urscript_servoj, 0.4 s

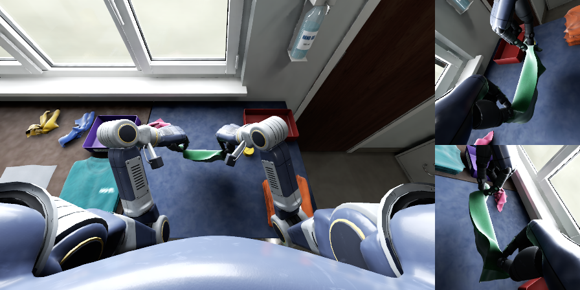R joints 2 11 -25 122 17 -96 -14, 376 -29 262, 0 0 -100, 70 72 0, 0, tips 18 38 124, 16 55 126, 6 45 62, -10 43 56, -22 42 51. L joints -20 7 27 126 28 -107 -42, 370 138 263, 1 0 -100, -66 75 -1, 0, tips 14 -50 123, 15 -64 125, 7 -45 63, -10 -43 56, -22 -42 51. Torso joints 693. Base. Head 0 60. Camera 99 0 777, 50 0 -87, 0 -100 0
servoj([0.0328, 0.1906, -0.4444, 2.1277, 0.3019, -1.6722, -0.2444]) # right
rq_move(255) # right
set_thumb([0.018, 0.038, 0.124]) # right
set_index([0.016, 0.055, 0.126]) # right
set_middle([0.006, 0.045, 0.062]) # right
set_ring([-0.010, 0.043, 0.056]) # right
set_little([-0.022, 0.042, 0.051]) # right
servoj([-0.3450, 0.1305, 0.4784, 2.1938, 0.4964, -1.8749, -0.7375]) # left
rq_move(255) # left
set_thumb([0.014, -0.050, 0.123]) # left
set_index([0.015, -0.064, 0.125]) # left
set_middle([0.007, -0.045, 0.063]) # left
set_ring([-0.010, -0.043, 0.056]) # left
set_little([-0.022, -0.042, 0.051]) # left
set_torso([0.693])
set_base([0.000, 0.000, 0.0000])
set_head([0.0011, 1.0505])

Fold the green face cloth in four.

servoj([0.0334, 0.1919, -0.4430, 2.1252, 0.2995, -1.6739, -0.2434]) # right
set_thumb([0.021, 0.079, 0.100]) # right
set_index([0.027, 0.009, 0.095]) # right
set_middle([0.006, 0.045, 0.063]) # right
set_little([-0.021, 0.041, 0.052]) # right
servoj([-0.3434, 0.1326, 0.4790, 2.1898, 0.4919, -1.8772, -0.7404]) # left
set_thumb([0.021, -0.087, 0.099]) # left
set_index([0.024, -0.022, 0.101]) # left
set_ring([-0.011, -0.043, 0.056]) # left
set_little([-0.021, -0.041, 0.051]) # left
